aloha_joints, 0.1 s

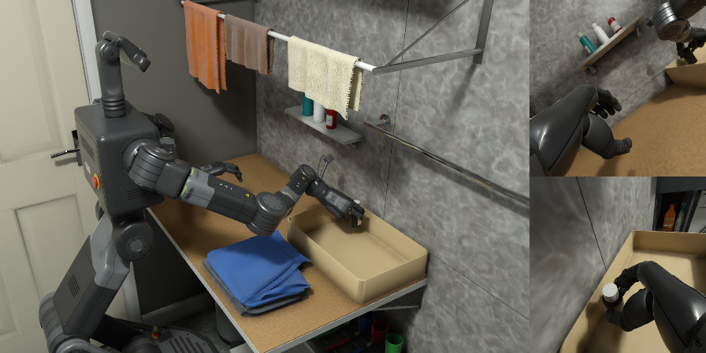R joints 59 29 -69 71 7 -80 147, 672 -291 899, 69 5 -72, 7 -100 0, 29, tips 15 23 125, 24 67 125, 6 67 125, -10 41 57, -22 42 51. L joints 59 34 -110 132 -34 -94 99, 388 52 927, 66 -11 -74, -73 13 -67, 50, tips 15 -14 124, 21 -79 125, 4 -80 125, -13 -80 122, -27 -82 109. Torso joints 331. Base. Camera -346 -1392 1806, 46 76 -46, 85 -52 -1
[1.030, 0.599, -1.917, 2.298, -0.588, -1.645, 1.720, 0.52, 0.015, -0.014, 0.124, 0.021, -0.079, 0.125, 0.004, -0.080, 0.125, -0.013, -0.080, 0.122, -0.027, -0.082, 0.109, 1.038, 0.511, -1.204, 1.245, 0.131, -1.402, 2.569, 0.30, 0.015, 0.023, 0.125, 0.024, 0.067, 0.125, 0.006, 0.067, 0.125, -0.010, 0.041, 0.057, -0.022, 0.042, 0.051, 0.331, 0.000, 0.000, 0.000]

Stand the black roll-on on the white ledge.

[1.029, 0.599, -1.917, 2.298, -0.587, -1.645, 1.721, 0.53, 0.015, -0.014, 0.124, 0.021, -0.080, 0.126, 0.004, -0.080, 0.125, -0.013, -0.080, 0.122, -0.027, -0.082, 0.109, 1.017, 0.599, -1.180, 1.447, 0.139, -1.495, 2.568, 0.15, 0.017, 0.044, 0.118, 0.023, 0.057, 0.122, 0.006, 0.056, 0.121, -0.010, 0.043, 0.056, -0.021, 0.042, 0.051, 0.331, 0.000, 0.000, 0.000]
